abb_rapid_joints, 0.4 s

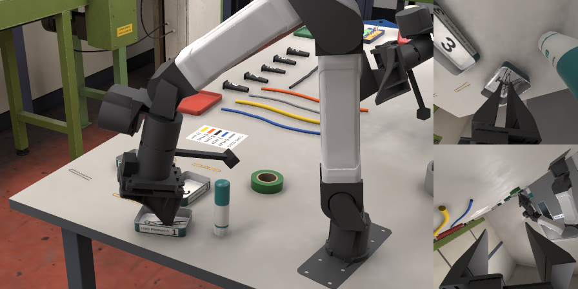R joints 23 -43 167 -12 45 5, 231 -94 946, 33 90 -27, -85 41 34, 75. L joints -31 7 121 39 89 22, 325 434 869, 20 10 -97, -79 61 -10, 14. Camera -267 1036 1413, 57 -70 -44, -77 -64 1
T_ROB_R: MoveAbsJ [23.3,-42.6,167.2,-12.3,45.5,4.7], vmax, fine, tool0;
T_ROB_R: g_MoveTo 75.0;
T_ROB_L: MoveAbsJ [-30.8,6.7,120.9,39.5,88.8,22.4], vmax, fine, tool0;
T_ROB_L: g_MoveTo 14.0;

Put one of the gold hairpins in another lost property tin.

T_ROB_L: MoveAbsJ [-25.4,2.7,119.0,34.4,88.8,12.9], vmax, fine, tool0;
T_ROB_L: g_MoveTo 17.0;
